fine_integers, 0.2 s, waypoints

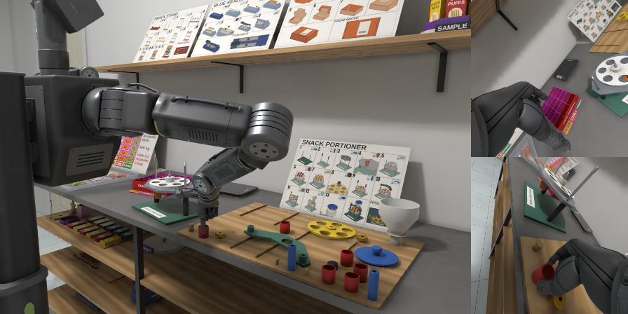R 361 -203 38, 0 0 -100, 81 59 0, 16, tips 13 18 105, 13 57 105, 5 36 60, -8 33 53, -18 33 48. L 503 321 331, 0 0 -100, -92 39 0, 54, tips 13 6 104, 12 -85 105, 5 -36 62, -8 -34 55, -18 -32 50. Base. Camera -448 -795 420, 85 50 -16, 51 -86 1
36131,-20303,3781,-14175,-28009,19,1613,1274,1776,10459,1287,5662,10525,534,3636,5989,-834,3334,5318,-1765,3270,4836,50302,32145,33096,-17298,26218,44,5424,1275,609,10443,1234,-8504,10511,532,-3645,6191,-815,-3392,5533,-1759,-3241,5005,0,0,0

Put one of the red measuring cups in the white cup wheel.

36181,-20200,5434,-14215,-28076,87,195,1353,2876,10273,1405,4723,10293,537,3636,5586,-829,3329,5045,-1741,3273,4555,50290,32198,33082,-17299,26219,31,5445,1280,621,10440,1237,-8504,10520,533,-3637,6134,-818,-3396,5542,-1787,-3290,4958,-13,57,5
